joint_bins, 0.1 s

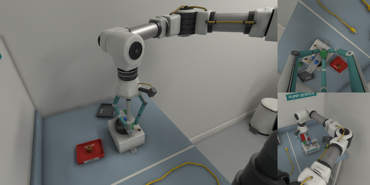R joints 87 11 -91 81 -94 88 -166, 499 101 120, 0 0 -100, 55 83 0, 33, tips 0 -23 199, 20 12 200, -20 11 200. Torso joints 443. Base. Camera 296 476 550, 34 -76 -56, -91 -41 0

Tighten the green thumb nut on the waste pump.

128 128 128 128 128 128 130 46 128 130 128 126 127 128 130 127 128 128 128 128 128
